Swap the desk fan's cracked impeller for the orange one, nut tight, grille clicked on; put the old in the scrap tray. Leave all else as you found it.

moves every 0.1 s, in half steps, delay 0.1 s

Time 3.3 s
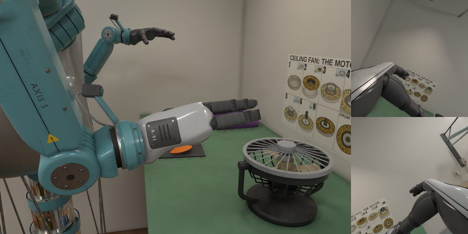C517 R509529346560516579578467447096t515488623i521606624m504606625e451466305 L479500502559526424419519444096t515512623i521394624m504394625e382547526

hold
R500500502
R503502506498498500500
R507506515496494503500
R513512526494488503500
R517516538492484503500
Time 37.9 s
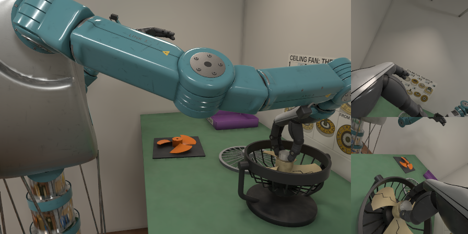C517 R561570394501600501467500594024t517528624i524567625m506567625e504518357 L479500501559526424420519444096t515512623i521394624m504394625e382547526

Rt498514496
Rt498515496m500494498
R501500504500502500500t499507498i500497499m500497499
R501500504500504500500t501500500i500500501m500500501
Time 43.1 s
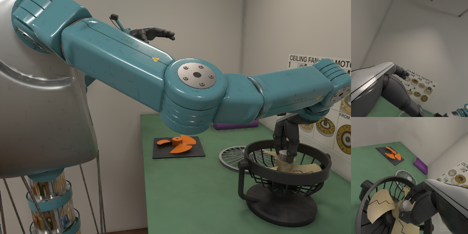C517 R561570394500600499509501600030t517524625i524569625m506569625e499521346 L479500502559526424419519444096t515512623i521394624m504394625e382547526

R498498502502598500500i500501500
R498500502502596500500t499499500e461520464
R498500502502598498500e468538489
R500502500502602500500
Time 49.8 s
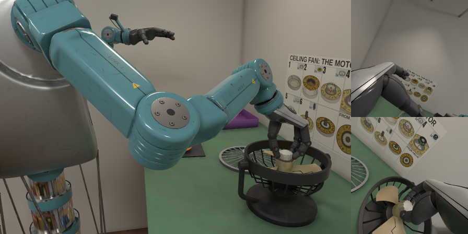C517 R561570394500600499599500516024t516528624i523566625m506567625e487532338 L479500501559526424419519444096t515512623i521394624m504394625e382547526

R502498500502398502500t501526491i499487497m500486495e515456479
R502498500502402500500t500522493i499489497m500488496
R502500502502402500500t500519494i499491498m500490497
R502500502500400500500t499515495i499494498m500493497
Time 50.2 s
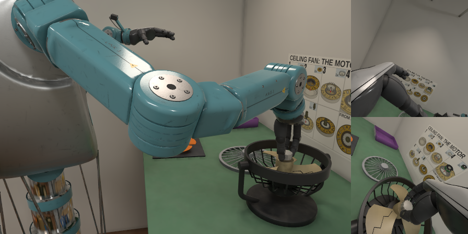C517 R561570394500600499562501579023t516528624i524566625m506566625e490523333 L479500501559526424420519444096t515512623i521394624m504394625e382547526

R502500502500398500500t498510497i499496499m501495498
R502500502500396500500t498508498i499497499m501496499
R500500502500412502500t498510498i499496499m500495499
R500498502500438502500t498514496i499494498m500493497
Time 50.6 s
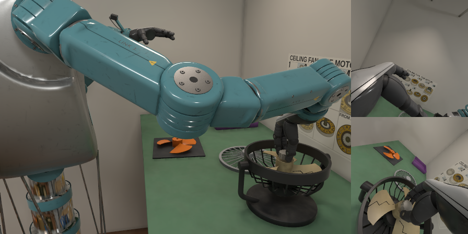C517 R561570394501600500494500600024t516527624i524567625m506567625e499522348 L479500501559526424420519444096t515512623i521394624m504394625e382547526

R500498502500466500500t499516496
Ri499493499m500492498
Rt499517496m500492498
Rt499516495i499493498
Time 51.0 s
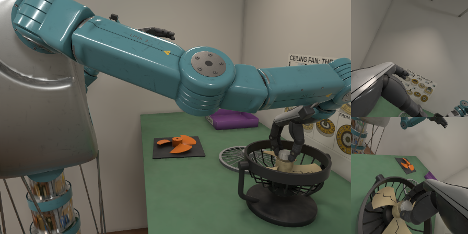C517 R561570394501600501465500594024t516528624i524566625m506567625e505518358 L479500501559526424420519444096t515512623i521394624m504394625e382547526

Rt499513496i499494498m500493497
R500500502498502500500t499506498i500497499m500497499
R500500502500504500500t501500500i500501500m500501500
R500500502500526500500t500499500i500502500e486510464
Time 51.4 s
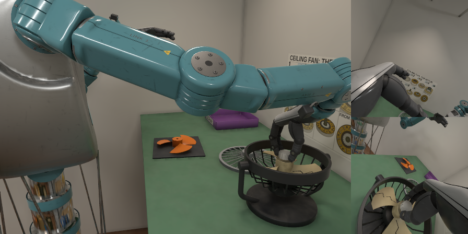C517 R561570394501600500466500594025t516527624i524566625m507567625e505518358 L479500501559526424420519444096t515512623i521394624m504394625e382547526

R500500500500554500500t500499500i500502500m500502500
R500502498500580500500t499499500i500502500m500503500
R500500498500596500500t500497500i500504500m500505500
R498498500502600500500m500503500
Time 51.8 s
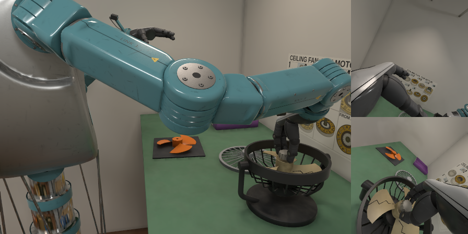C517 R561570394501600499509501600030t515524625i524569625m507569625e499521346 L479500501559526424419519444096t515512623i521394624m504394625e382547526

R498500502502598500500
R498500502502596500500e463520466
R498500502502598500500e470538491
R500500500502602500500
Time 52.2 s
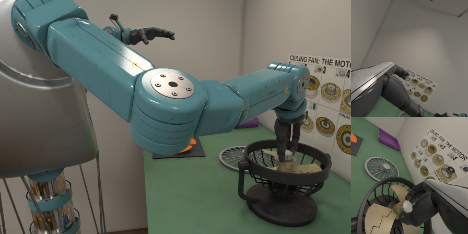C517 R561570395500600499571501570035t515522624i524572625m507572625e490523333 L479500502559526424419519444096t515512623i521394624m504394625e382547526

R502500500502606500500
R502500498500606500500
R502500500498606500500
R500500500498594500500
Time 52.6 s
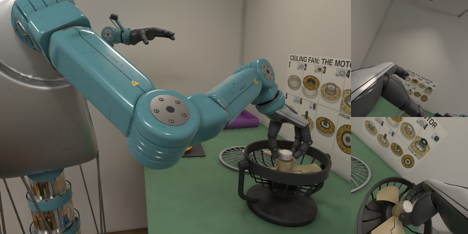C517 R561570394499600500600501502035t515522624i524572625m507572625e488532338 L479500501559526424420519444096t515512623i521394624m504394625e382547526

R500500500498570500500e517518560
R500500500498542500500
R500500500498518500500
hold
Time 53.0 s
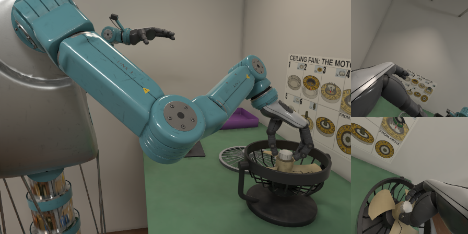C517 R561569394500600500591500459035t515522624i524572625m507572625e491536350 L479500502559526424420519444096t515512623i521394624m504394625e382547526

R498502500
hold
Rt500506500i500496500m500495500
hold
Ri500496500m500495500
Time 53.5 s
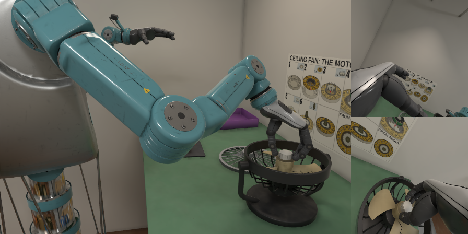C517 R561570394500600500591500459030t515525625i524570625m507569625e491537351 L479500502559526424420519444096t515512623i521394624m504394625e382547526

R502500500500498500500t500501500i500501500m500499500
R502500500500482500500t500511497i499497499m499495498
R500500500500454500500t502521493i498492498m499491496
R500500498500428500500t502526491i498489497m499489495
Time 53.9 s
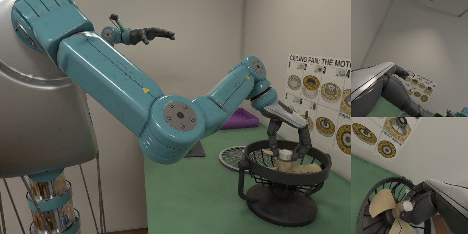C517 R561570395499600499595500468025t516527624i524567625m506567625e491536349 L479500502559526424419519444096t515512623i521394624m504394625e382547526

R502500498500408500500t501523492i499491498m500489496
R502500500500398500500i499490497
R502500500502394500500i499490498
R502500500502396500500t500521493i499491498e508450464
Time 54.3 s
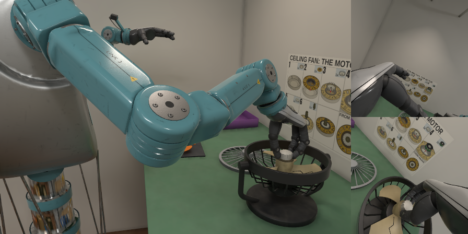C517 R561570394500600498594501533023t517529624i523566624m506566625e488530336 L479499501559526424419519444096t515512623i521394624m504394625e382547526

R502500500502402500500t499520494i499492498m500490497
R502500500502406500500t499518494i499493498m500491497
R502500500500404500500t499517495i499494498m500492497
R502502502500400500500t498514496i499495499m500493498
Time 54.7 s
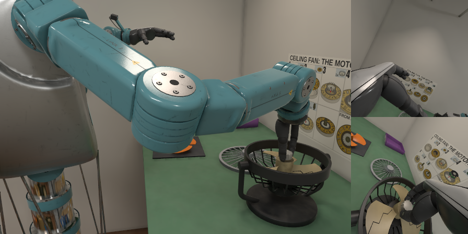C517 R561570394500600499550501586023t517528624i524566625m506566625e490523333 L479500502559526424420519444096t515512623i521394624m504394625e382547526

R502502502500396502500m500494498
R502502502500398502500
R501502504500420500500t498513496
R501500504500448500500
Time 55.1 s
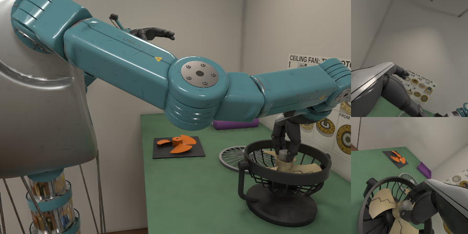C517 R561570394500600500481500598024t517528624i524567625m506566625e500521349 L479500502559526424420519444096t515512623i521394624m504394625e382547526

R500500502500474500500
Rt497516496m500493498
Rt497517495i499494498
Rt498517495
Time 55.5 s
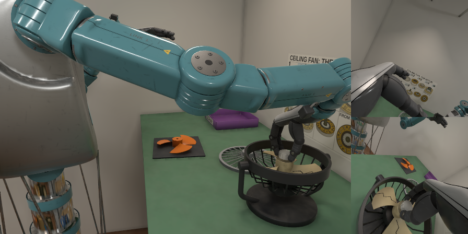C517 R561570394501600500465500594024t516528624i523567625m506566625e505518358 L479500501559526424420519444096t515512623i521394624m504394625e382547526

Rt499513497i499495499m500494498
Rt500504499i500498500m500498499
R501502504500508500500t500499500i500501500m500501500
R501502504500534500500t500499500i500501500
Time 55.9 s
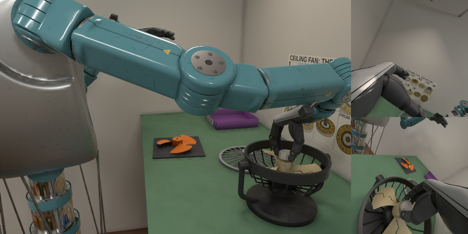C517 R561570394501600500466500594025t516527624i524567625m506567625e505518358 L479500502559526424420519444096t515512623i521394624m504394625e382547526

R502502502500562500500t500499500i500502500m500502500
R500502498500586500500t500499500i500503500m500503500
R498500498500598500500t500498500i500503500m500503500
R498498500502600500500e453496417
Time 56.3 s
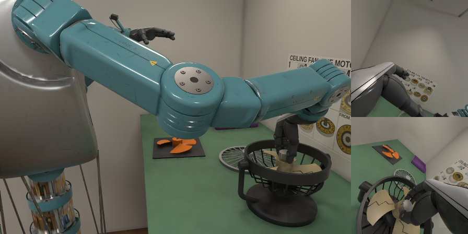C517 R561570394500600499514501599030t516524624i524570625m506569625e498523345 L479500502559526424419519444096t515512623i521394624m504394625e382547526

R498498502502598500500t500498500m500502500e459500442
R498500502502596500500e463528476
R500500502502598500500t500499500
R500500500502604500500e485540517
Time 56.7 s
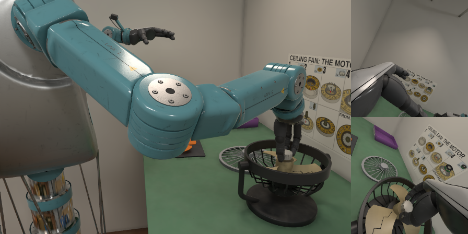C517 R561570394500600499575501566034t516523624i524571625m506572625e489525333 L479500502559526424419519444096t515512623i521394624m504394625e382547526

R502498500500606500500i500501500m501500500
R502500500500606500500
R502500500498606498500
R498500500498588500500e518526570
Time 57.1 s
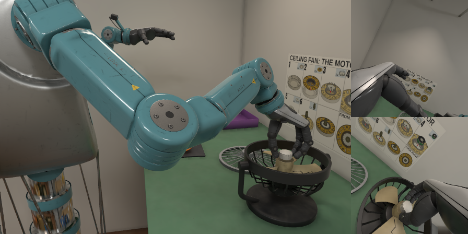C517 R561570394500600500600500496035t515522624i524572625m507572625e487534340 L479500502559526424420519444096t515512623i521394624m504394625e382547526

R498500500498560500500
R500502500498532500500
hold
R500500500
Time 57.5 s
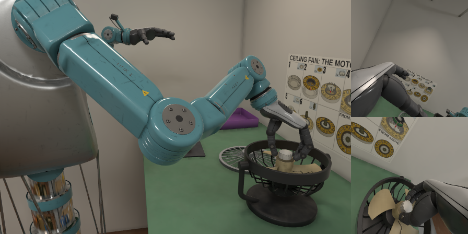C517 R561570394500600500591500459035t515522624i524572625m507572625e490538351 L479500502559526424420519444096t515512623i521394624m504394625e382547526

hold
Rt500501500m500499500
Rt500505500i500496500m500495500
hold
Rt500505500i500496500m500495500
R500500500500496500500t500499500i500496500m499500500
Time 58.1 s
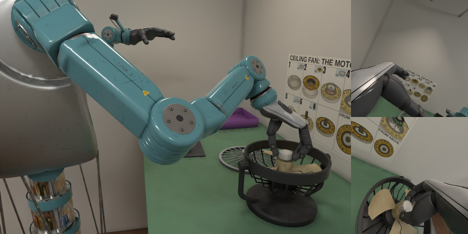C517 R561570394500600499591500459029t516525625i524569625m507568625e490538351 L479500502559526424420519444096t515512623i521394624m504394625e382547526

R500500500500476500500t500509498i500498500m499496499
R500500500500446500500t501521494i499493498m499491496
R500500500500420500500t502528490i498489497m500488495
R500500498500404502500t501524492i499490497e488456423
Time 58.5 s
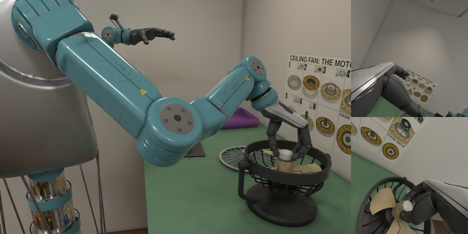C517 R561570394500600499597500477025t516527624i524567625m506567625e489536346 L479500502559526424419519444096t515512623i521394624m504394625e382547526

R500500498500396502500i499490497m500489496
R500500500502394500500t500521493
R500500500502398500500t500519494i499492498m500490497
R502500500502402500500t500518495i499493498m500491497
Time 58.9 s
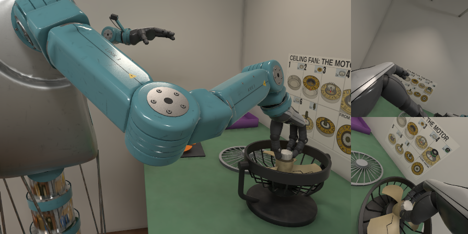C517 R561570394500600499588501547023t516528624i524566625m506567625e488527333 L479500502559526424419519444096t515512623i521394624m504394625e382547526

R502500500502402502500t500516495
R502500500500400500500t499515496i499494499m500492498
R502500500500398500500t499514496
R502502500500396500500
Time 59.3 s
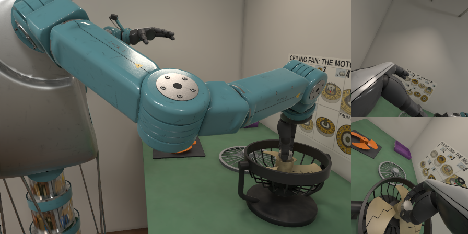C517 R561570394500600499535501594024t516528624i524567625m506567625e493524337 L479500502559526424420519444096t515512623i521394624m504394625e382547526

R500500502500406502500t499513496i499494498m500493497
R498500502500432502500t499512497m500493498
R498500502498460500500t499512497i499495499
R498500502498482500500t499515496i499495499m499493498
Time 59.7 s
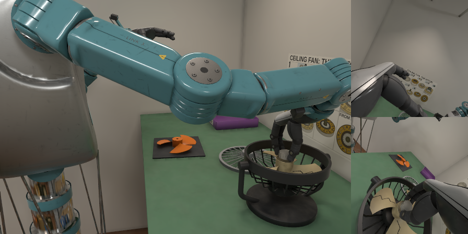C517 R561570394500600501472499596024t516527624i524566625m507566625e503519355 L479500502559526424420519444096t515512623i521394624m504394625e382547526

R500500502498494500500
R500500502
hold
Rt500508498i499497499m500496498
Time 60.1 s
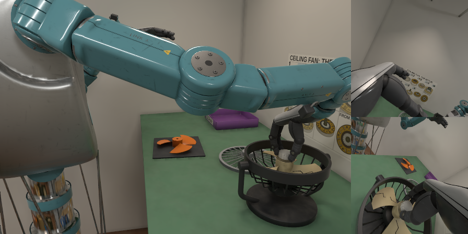C517 R561569394501600500465500594024t516527624i524566625m506566625e505518358 L479500501559526424419519444096t515512623i521394624m504394625e382547526

R500500502500504500500t500501500i500499500m500499500
R500500502500518500500t500499500i500501500m500501500e489506472
R502500500500546500500t500499500i500502500m500502500
R500502498500572500500t500499500i500503500m500503500
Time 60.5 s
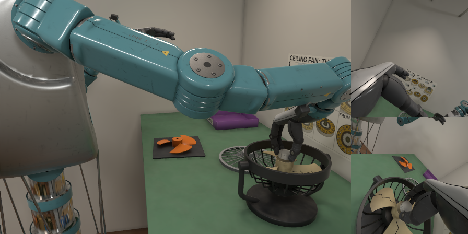C517 R561569394501600500474500597028t516524625i524567625m506567625e504518356 L479500502559526424419519444096t515512623i521394624m504394625e382547526

R498500498500592500500t500498500i500503500m500503500
R498500498500600500500i500503500m500503500
R500498500502600500500t500498500m500503500
R500500502502596500500e462512456
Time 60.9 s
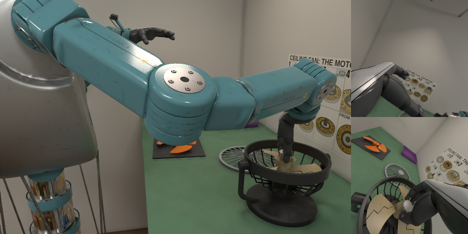C517 R561570394500600498539502592033t516523625i524571625m506571625e494522338 L479500501559526424419519444096t515512623i521394624m504394625e382547526

R498500502502598500500e467532484
R500500502502602498500
R502498500502604498500t499500500
R502500500500604500500
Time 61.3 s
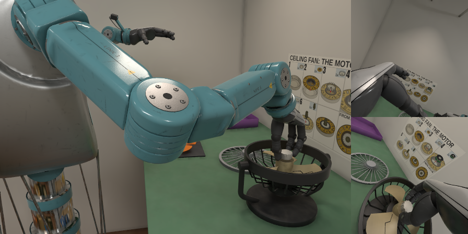C517 R561569394500600499590500544035t516522625i524571625m506572625e488527333 L479500502559526424419519444096t515512623i521394624m504394625e382547526

R502500500500606500500
R500500500498602500500
R500500500498578500500e517522564
R500500500498550500500
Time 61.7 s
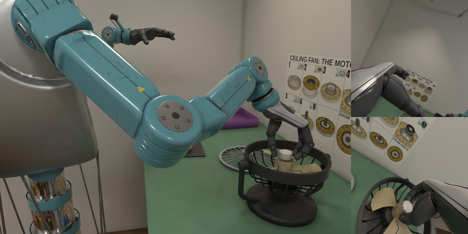C517 R561569395500600500596500473035t515522625i524571625m506572625e489535345 L479500502559526424420519444096t515512623i521394624m504394625e382547526

R500500498498524500500
R498502500
hold
hold
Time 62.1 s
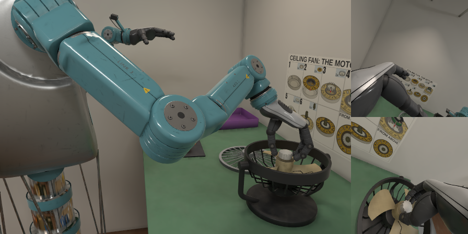C517 R561569394500600500591500458035t515522625i524571625m506572625e491537351 L479500502559526424420519444096t515512623i521394624m504394625e382547526

Rt500504500i500498500m500497500
R500500500500498500500t500506500i500496500m500495500
Rm500495500
R500500500500492500500i500496500m500496500
R500500500500466500500t501507498i500498500m500498499
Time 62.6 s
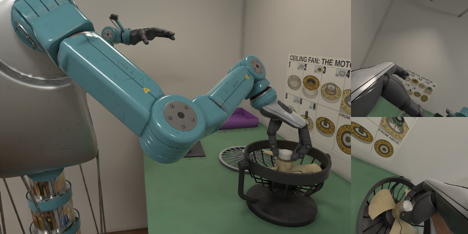C517 R561569394500600500592500460027t515526625i524568625m506568626e491537350 L479500502559526424420519444096t515512623i521394624m504394625e382547526

R500500498500438500500t502517495i499494498m500494497
R500500498500414500500t502522493i499492498m500491496
R502500500500402500500t501519494m500492497
R502500500500396500500t500520494i499491498m500491497
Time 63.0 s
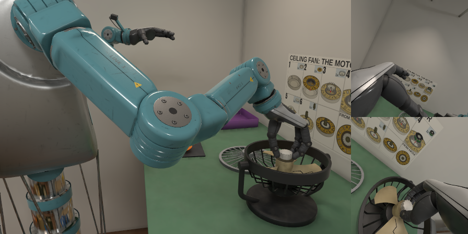C517 R561570394500600499600500507023t516529624i524567625m506567625e488533340 L479500501559526424419519444096t515512623i521394624m504394625e382547526

R502500500502394502500t500519494
R502500500502398502500e513458479
R502500500502402500500t501517495i499493498m500492498
R502500500500402500500t501516495
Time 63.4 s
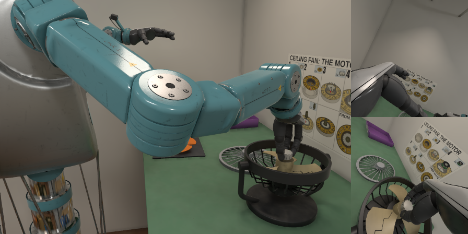C517 R561570394500600499568501573023t515529624i524566625m506567625e489523332 L479500501559526424420519444096t515512623i521394624m504394625e382547526

R502500500500400500500t500515496i499494499m500493498
R502502502500398500500t500514496
R500502502500396502500m500494498
R500502502500414502500t499513496i499494498
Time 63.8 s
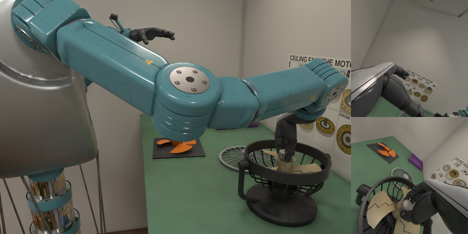C517 R561570394501600500503500600023t516528624i524567625m506567625e496523342 L479500501559526424420519444096t515512623i521394624m504394625e382547526

R498502502500440502500t499512497i499495498m500495498
R498500502498466500500
R498500502498486500500t499513497
Rt499515496i499494499m500494498
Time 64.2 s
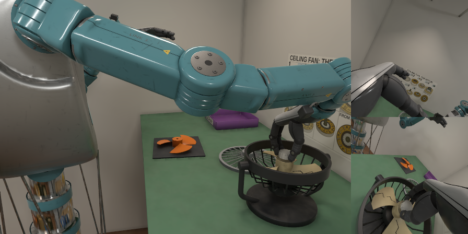C517 R561570394501600501465500594024t516528624i524566625m506567625e504518357 L479500501559526424420519444096t515512623i521394624m504394625e382547526

Rt499516496m500493498
Rt500514496m500494498
Rt500506498i499498499m500497499
R500500502500504500500t501500500i500501500m500501500
